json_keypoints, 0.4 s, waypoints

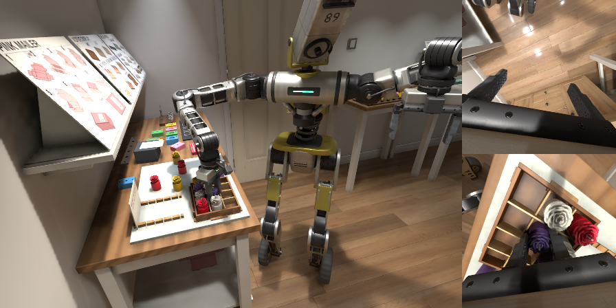R 433 -252 59, 0 0 -100, 99 -15 0, 36. L 329 332 303, 0 0 -100, 0 100 0, 110. Base. Camera 1065 116 597, -81 -37 -46, -38 92 -7
{"right": {"points": [432.5, -251.6, 178.8, 405.1, -247.5, 58.7, 460.6, -255.9, 58.9]}, "left": {"points": [329.3, 331.5, 423.4, 329.3, 396.5, 303.4, 329.5, 266.5, 303.4]}, "base": [0.0, 0.0, 0.000]}

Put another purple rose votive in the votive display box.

{"right": {"points": [432.9, -251.5, 180.7, 399.8, -246.7, 60.6, 466.2, -256.8, 60.7]}, "left": {"points": [329.6, 331.4, 423.3, 329.5, 396.4, 303.3, 329.7, 266.4, 303.3]}}
